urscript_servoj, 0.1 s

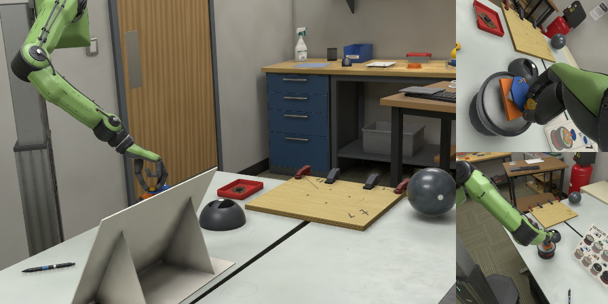R joints -42 53 89 -11 48, 266 -498 883, 5 -19 -98, 100 -4 6, 21, tips 15 28 124, 24 63 125, 7 65 125, -10 40 66. Torso joints 904. Base. Camera 133 -2298 1446, 20 95 -25, 97 -22 -5
servoj([-0.7326, 0.9325, 1.5474, -0.1970, 0.8318])
rq_move(199)
set_thumb([0.015, 0.028, 0.124])
set_index([0.024, 0.063, 0.125])
set_middle([0.007, 0.065, 0.125])
set_ring([-0.010, 0.040, 0.066])
set_torso([0.904])
set_base([0.000, 0.000, 0.0000])

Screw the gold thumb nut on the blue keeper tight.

servoj([-0.7340, 0.9321, 1.5414, -0.1782, 0.7957])
rq_move(240)
set_thumb([0.015, 0.035, 0.122])
set_index([0.023, 0.062, 0.124])
set_middle([0.006, 0.062, 0.124])
set_ring([-0.010, 0.040, 0.064])
